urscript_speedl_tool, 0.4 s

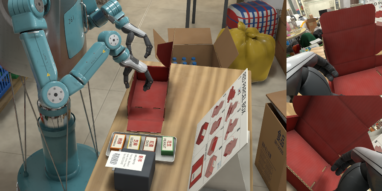R -27 913 1442, -6 100 1, 100 6 -5, 52, tips 15 14 125, 21 80 125, 4 81 125. L -20 884 1634, 5 86 -51, -100 1 -7, 45, tips 15 -17 125, 21 -76 125, 4 -77 125. Base. Camera 1020, 0 55 83, 100 0 0

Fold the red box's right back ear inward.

speedl(in_tool([-0.140, 0.069, 0.011, -0.12, 0.12, -0.01]), a=5) # right
rq_move(118) # right
set_thumb([0.000, 0.000, 0.000]) # right
set_index([0.000, 0.000, 0.000]) # right
set_middle([0.000, 0.000, 0.000]) # right
speedl(in_tool([0.011, 0.026, 0.055, -0.21, -0.94, 0.35]), a=5) # left
rq_move(133) # left
set_thumb([0.000, 0.000, 0.000]) # left
set_index([0.000, 0.000, 0.000]) # left
set_middle([0.000, 0.000, 0.000]) # left
set_base([0.000, 0.000, 0.000])
